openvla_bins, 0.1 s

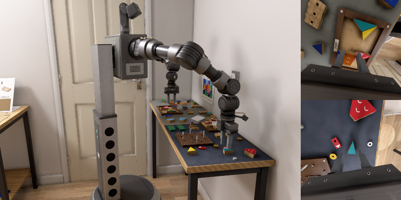R 369 216 1130, 1 97 23, 27 22 -94, 41. L 170 17 1852, 2 97 23, -99 6 -16, 35. Base. Camera 527, -1 -97 -23

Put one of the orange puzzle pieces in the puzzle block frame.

128 128 128 128 128 128 95 128 130 130 128 122 127 70 128 128 128
